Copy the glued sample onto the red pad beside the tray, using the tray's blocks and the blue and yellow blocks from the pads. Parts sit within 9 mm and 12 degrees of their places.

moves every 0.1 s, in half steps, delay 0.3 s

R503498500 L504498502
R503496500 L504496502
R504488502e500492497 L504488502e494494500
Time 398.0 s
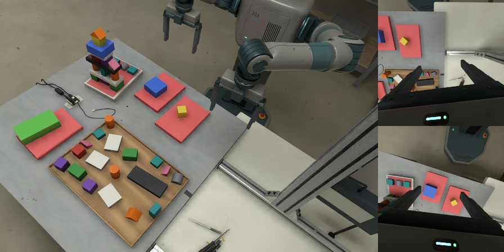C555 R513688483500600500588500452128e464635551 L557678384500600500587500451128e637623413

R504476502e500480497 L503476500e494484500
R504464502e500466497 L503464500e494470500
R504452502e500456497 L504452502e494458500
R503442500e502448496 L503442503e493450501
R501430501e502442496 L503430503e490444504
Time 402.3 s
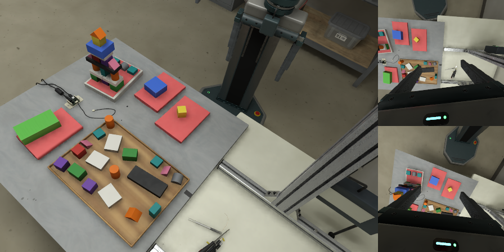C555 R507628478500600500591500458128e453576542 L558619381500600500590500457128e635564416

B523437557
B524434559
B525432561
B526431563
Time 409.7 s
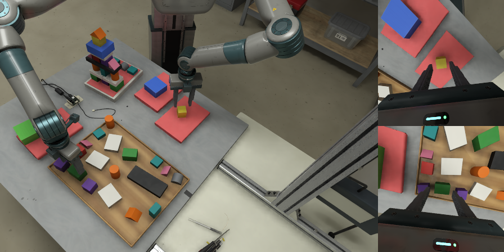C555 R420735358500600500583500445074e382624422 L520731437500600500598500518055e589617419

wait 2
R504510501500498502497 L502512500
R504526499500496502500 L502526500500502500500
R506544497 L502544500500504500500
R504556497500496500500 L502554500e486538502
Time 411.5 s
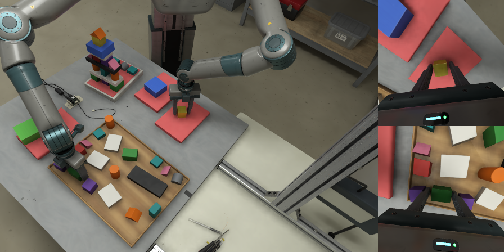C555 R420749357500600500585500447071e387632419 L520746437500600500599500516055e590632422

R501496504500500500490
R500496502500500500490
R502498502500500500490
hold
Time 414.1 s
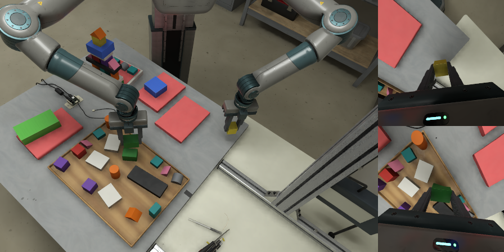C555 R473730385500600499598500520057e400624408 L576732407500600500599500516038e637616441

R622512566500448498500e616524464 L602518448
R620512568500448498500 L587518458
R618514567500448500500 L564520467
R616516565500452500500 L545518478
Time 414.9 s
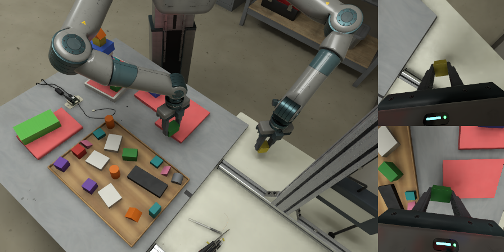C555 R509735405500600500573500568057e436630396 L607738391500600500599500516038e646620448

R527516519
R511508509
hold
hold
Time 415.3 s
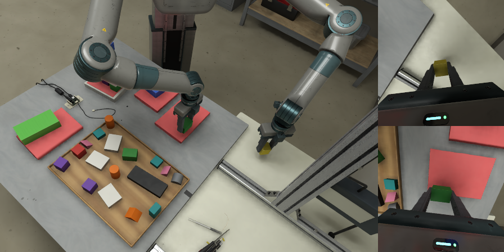C555 R524738413500600500563500578057e450635395 L609740390500600500599500516038e646621448

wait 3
R494498501 L496496501
R494500501
hold
hold
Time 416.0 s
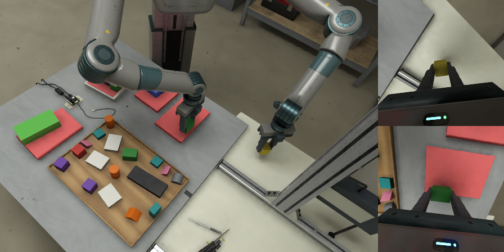C555 R526740414500600500562500578057e452636396 L609740390500600500599500516038e646621448

hold
R500514500
R500528500502498502500 L498498502
R500534500
R500526500
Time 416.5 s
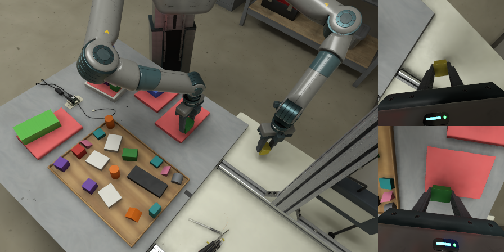C555 R526740414500600500562500578057e451636396 L609739390500600500599500516038e645621448

R498516502
R498510502
hold
R498500500498500498516
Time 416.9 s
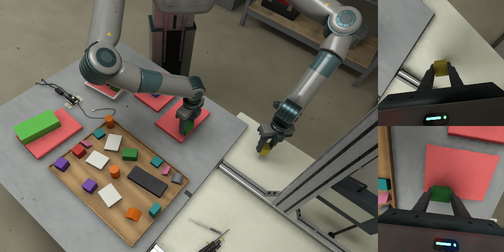C555 R526745414499600501562500579057e452639396 L609739390500600500599500516038e645621448

hold
R498498502500500500500
hold
R500496502
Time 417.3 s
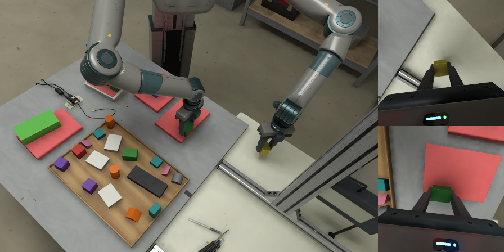C555 R526746414500600500562500579062e453640397 L609739390500600500599500516038e645621448

R500482500
R498466500
R498440500
R492424501
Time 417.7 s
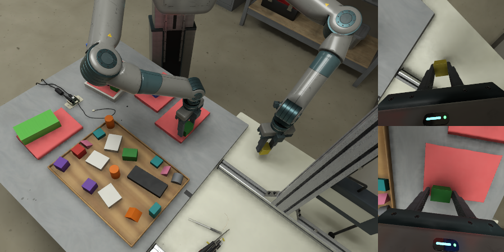C555 R526746414500600500562500579073e453640397 L609739390500600500599500516038e645621448

R466418490500504500500
R435424479500508500500e428436492
R402444463500520500500
R381462454500530500500
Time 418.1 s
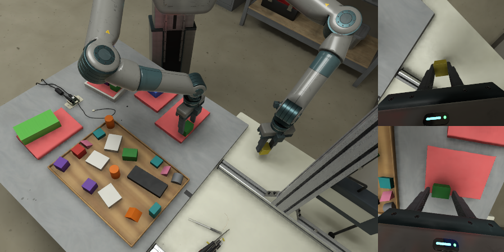C555 R526739414500600500562500579073e451635395 L609739390500600500599500516038e645621448

R368482451500540500500
R366490450500544500482
R366498450500546500500
R366500450500548500500
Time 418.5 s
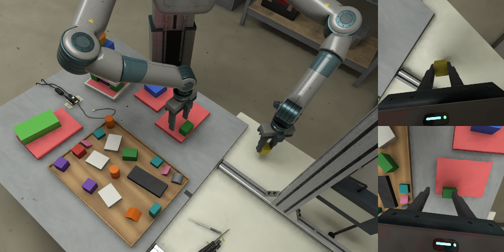C555 R516729410500600500566500575073e437626395 L609740390500600500599500516038e645621448

R366502450500548500500e383486548
R366504450500548502500
R366504450500548502500
R366504450500548502500
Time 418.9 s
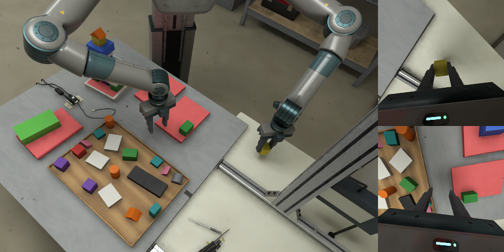C555 R495728401500600500582500557055e415624401 L609739390500600500599500516038e645621448

R366504450500548500500
R366504450500546500500
R366504450500546500500e429490554
R366504450498546500500e438490551
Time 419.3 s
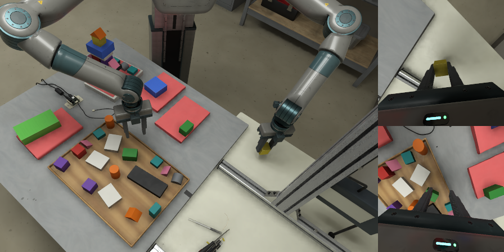C555 R473729393500600500595500533055e397622410 L609739390500600500599500516038e645621448

R366504448498548502500
R366504448498548502500
R368504449500548500500
R368506449500546500500
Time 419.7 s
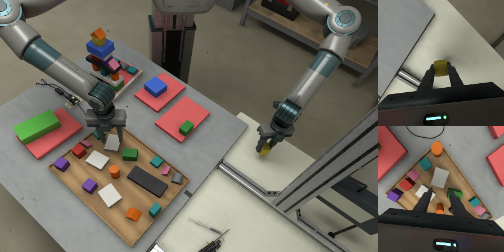C555 R452730384501600501600499507055e384621419 L609739390500600500599500516038e645621448

R372506451500544500500
R379508454498538502500
R392510460498530502500e491502509
R411512466498518502500
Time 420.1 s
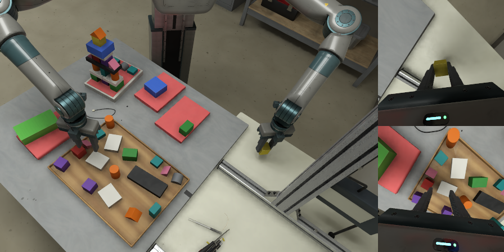C555 R430731376501600501598500480055e376620427 L609739390500600500599500516038e645621448

R432516475498510502500
R451516482
R473512492
hold
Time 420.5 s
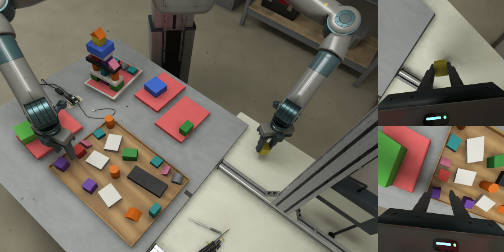C555 R409733367501600501591500459055e373621431 L609739390500600500599500516038e645621448

hold
R500498502500500500500
hold
hold
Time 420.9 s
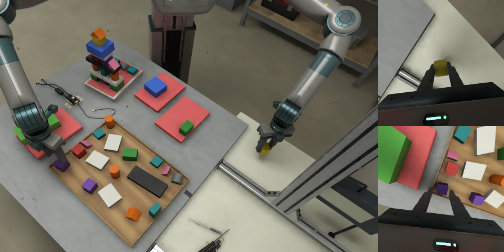C555 R403735365500600500591500458055e373622431 L609739390500600500599500516038e645621448

hold
R506514501
R510532499498500500500
R510552499
R508560499
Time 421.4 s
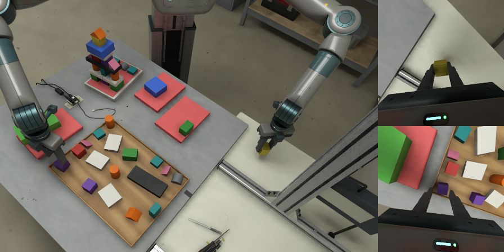C555 R403736365500600501591500458055e373622431 L609739390500600500599500516038e645621448

R502554502
R502542502
hold
hold
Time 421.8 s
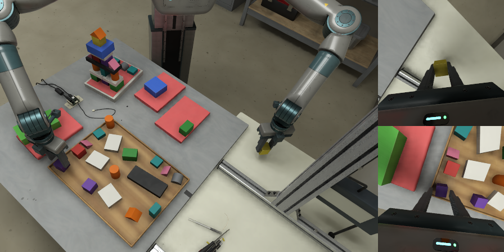C555 R404743364500600500591500458055e375625428 L609739390500600500599500516038e645621448

R500500502
R500498502500500500460
R500498502500500500460
R500498502500500500462
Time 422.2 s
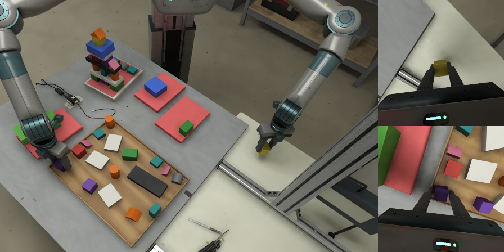C555 R404748364500600500591500458055e377628427 L609739390500600500599500516038e645621448

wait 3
R502494502
R502480502
R503462504
R507438505
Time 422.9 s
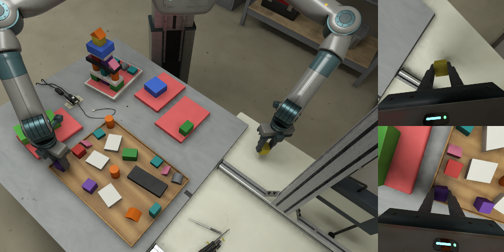C555 R404748364500600500591500458038e377629427 L609739390500600500599500516038e645621448

R516420512500498500500
R541414523500490500500e484458512
R570418539500480500500e487460508
R598436553500468500500e498468498
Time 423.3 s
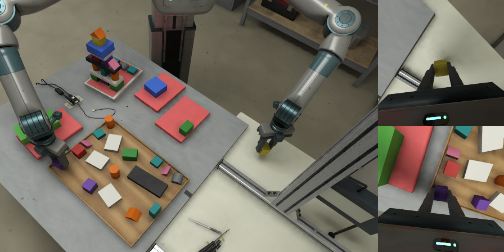C555 R404744364500600500591500457038e376626428 L609739390500600500599500516038e645621448

R616456563502460500500
R626474567502454500500
R631488569502452500500
R631498571500450500500
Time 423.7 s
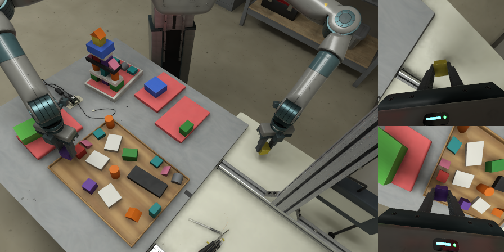C555 R415730370500600499595500468038e372620431 L609739390500600500599500516038e645621448

R631504573500450500500e548508451
R631506571500450498500
R631508571502450498500
R631508571502450500500
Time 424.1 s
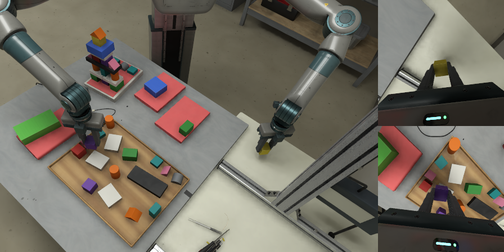C555 R436729381500600500600500495038e376619427 L609739390500600500599500516038e645621448

R631508573502450500500
R631508573500450500500e594520433
R631510571500450498500
R631510571500450498500
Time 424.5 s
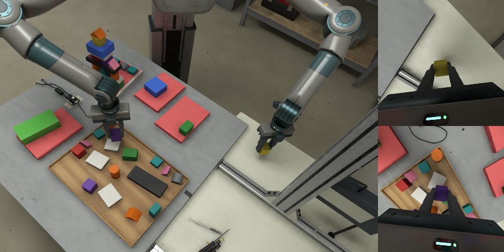C555 R457730392500600500597500523038e385621419 L609739390500600500599500516038e645621448

R629510571500450500500
R629510571500450500500
R629510571500450500500
R625512570502454498500e635528457
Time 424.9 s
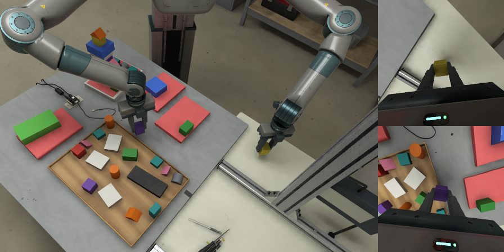C555 R478732403500600500587500549038e400625408 L609739390500600500599500516038e645621448

R620514566500458498500
R605516558500468498500
R590518550500480498500
R566520537500490500500
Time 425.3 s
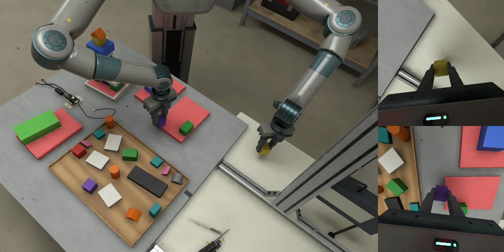C555 R496734413500600500573500568038e421630400 L609739390500600500599500516038e645621448

R546520526
R526514517
hold
R503500504500500498500
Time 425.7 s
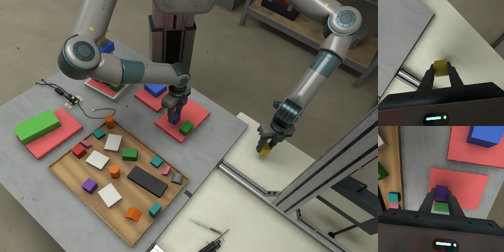C555 R513737422500600500562500578038e438635396 L609739390500600500599500516038e645621448

hold
hold
hold
R498516500
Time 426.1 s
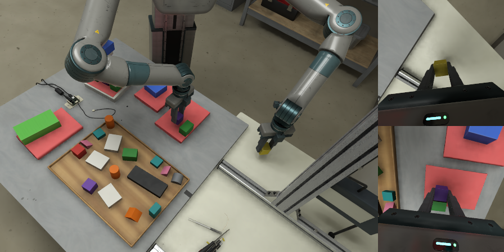C555 R515739423500600500562500579038e442637396 L609739390500600500599500516038e645621448

R496532499500500502500
R494536499
R496530501
R496518501
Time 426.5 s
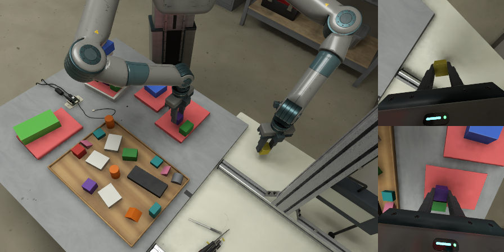C555 R515740423501600500562500579038e442637397 L609739390500600500599500516038e645621448

R498510502
hold
R498500502500500500515
hold
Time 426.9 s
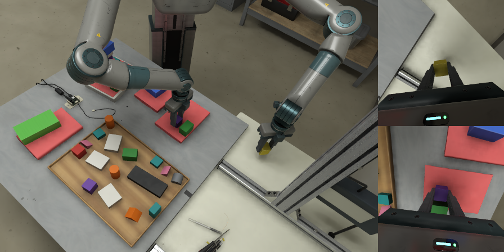C555 R515745423500600500562500579038e443641397 L609739390500600500599500516038e645621448

hold
hold
R500496502
R500482502
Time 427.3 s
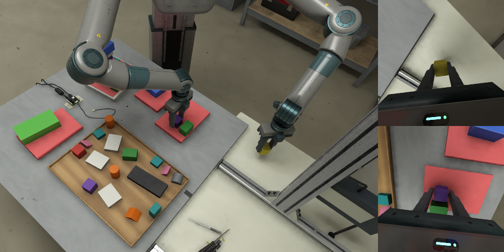C555 R515745423500600500562500579053e443641398 L609739390500600500599500516038e645621448

R500464502
R498440500
R491422495
R468422474500510500500
R445432453500522500500
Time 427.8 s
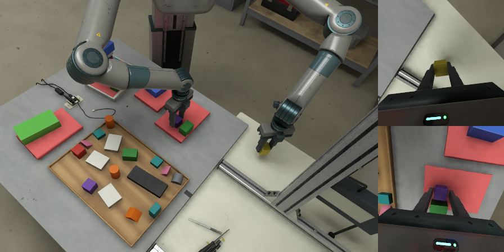C555 R515744423500600500562500579053e443640397 L609739390500600500599500516038e645621448

R425454436500536500500
R418474429500544500522e405464515
R415488425500548500500
R415496423500550500500
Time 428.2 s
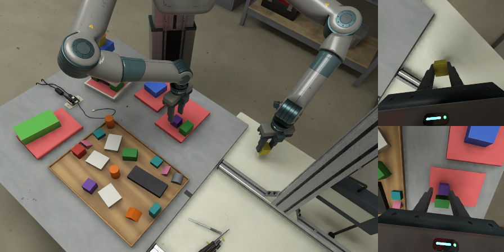C555 R511732419500600500565500576053e437632396 L609740390500600500599500516038e645621448

R415500423500550500500
R415502425498550500500
R415506425498550500500
R415508425498550500500
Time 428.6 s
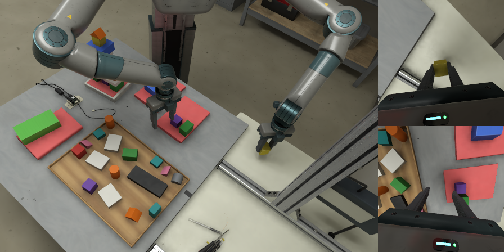C555 R498728407500600500582500557075e421627399 L609739390500600500599500516038e645621448

R417510427500550500500
R421510428500546500500
R427514435500540500500
R434516442498530500500
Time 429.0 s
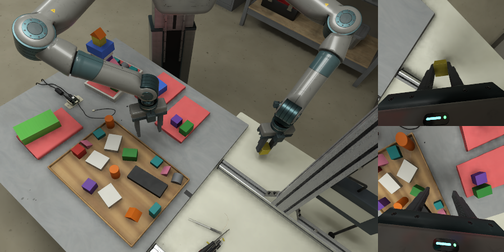C555 R485729395500600500595500532075e408626404 L609739390500600500599500516038e645621448

R448518457498520500500
R461518467e496502503
R479514481e506502497
hold
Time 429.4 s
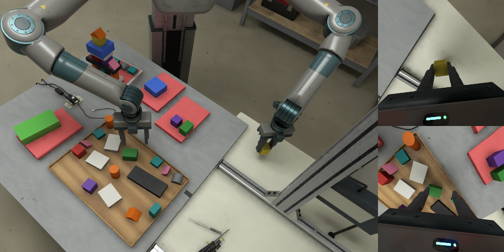C555 R473732384500600501600500509075e400626408 L609739390500600500599500516038e645621448

hold
hold
hold
hold
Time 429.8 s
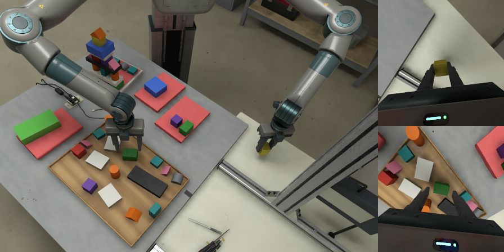C555 R468734379500600500600500504075e399626409 L609739390500600500599500516038e645621448

hold
R503496504
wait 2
R500498502
hold
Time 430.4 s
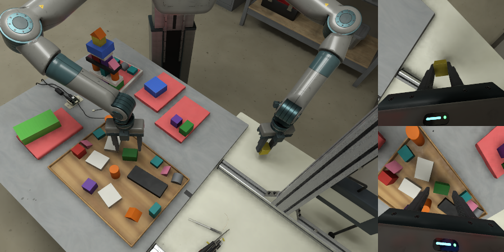C555 R468735379500600500600500505075e399626409 L609739390500600500599500516038e645621448

hold
R500510500500504502500
R500522500500510502500
R500540500500512500500
R502552502500512500500
R500560502
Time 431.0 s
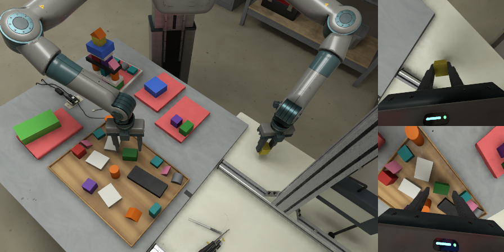C555 R468735379500600500600500504075e399626409 L609739390500600500599500516038e645621448

R500556502
R498548502500502500500
R500534502
R500520502
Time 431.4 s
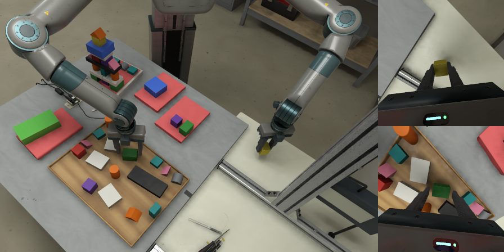C555 R468742379500600500600500498075e401631409 L609739390500600500599500516038e645621448

hold
hold
R500498502500500500460
R500498502500500500460
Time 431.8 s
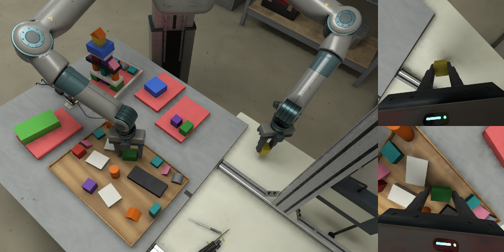C555 R468749379500600501600500497075e403635409 L609739390500600500599500516038e645621448

R500498502500500500460
R500498502500500500490
R500498502500500500490
R500498502500500500490
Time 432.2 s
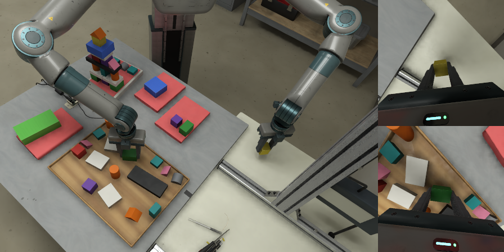C555 R468750379500600501600500497057e403635409 L609739390500600500599500516038e645621448

R500496502
R500482502
R501464504
R505440509500496500500
R513422520500490500500
R526420541500478500500
R539426561500466500500
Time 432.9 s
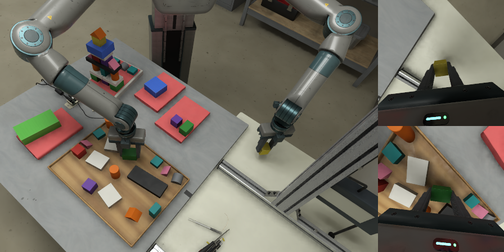C555 R468747379500600501600500497057e403634409 L609739390500600500599500516038e645621448

R549442580500456500500e516472486
R559456589500452500500e528478480
R562472597502450500500
R566482598502450500500
